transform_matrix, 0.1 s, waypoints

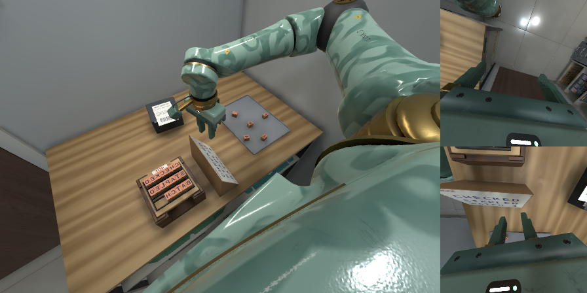R 417 -234 139, 0 1 -100, 98 18 0, 31. L 334 462 348, 0 0 -100, 0 100 0, 110. Base. Head -40 56. Camera 129 -46 559, 43 -36 -83, -65 -76 0
right matrix: -0.180 0.984 -0.003 0.417 0.984 0.180 0.006 -0.234 0.006 -0.001 -1.000 0.139; gripper: 0.031
left matrix: -1.000 0.000 0.000 0.334 0.000 1.000 -0.001 0.462 0.000 -0.001 -1.000 0.348; gripper: 0.110
base: 0.000 0.000 0.000
head: -0.701 0.976

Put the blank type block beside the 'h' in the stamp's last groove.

right matrix: -0.285 0.958 0.002 0.452 0.958 0.285 0.005 -0.314 0.004 0.003 -1.000 0.128
left matrix: -1.000 0.000 0.000 0.334 0.000 1.000 0.000 0.462 0.000 0.000 -1.000 0.348
head: -0.694 0.974
